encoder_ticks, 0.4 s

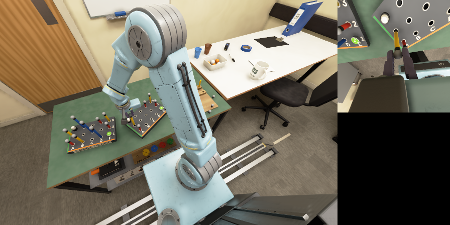R joints -14 25 16 121 -23 40 28, 436 190 148, 1 0 -100, 0 -100 0, 17. Torso joints 481. Camera 6 153 698, 52 -25 -81, -43 -90 0
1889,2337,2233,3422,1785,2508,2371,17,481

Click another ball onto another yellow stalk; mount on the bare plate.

1884,2347,2228,3426,1784,2491,2381,0,481
